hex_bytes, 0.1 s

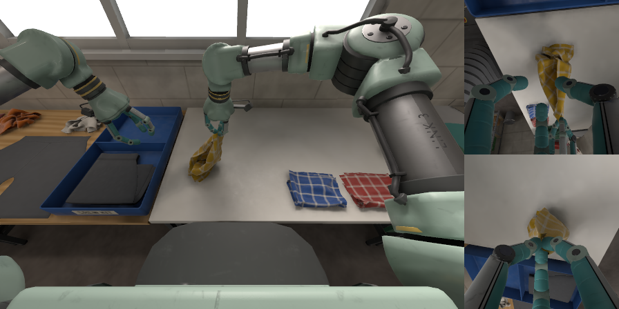R -48 365 433, -8 98 18, -45 12 -88, 1, tips 0 -8 148, 7 4 148, -8 4 149. L -287 331 378, 34 94 6, -41 9 91, 42, tips 0 29 146, 25 -15 147, -25 -14 147. Base. Head 0 49. Camera 1431, 0 75 66, 100 0 0

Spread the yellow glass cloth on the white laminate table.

8057C976E8317C67FEB50800800800800800800800800800800800800800800800B3E800800800800800800800800800800800800800800
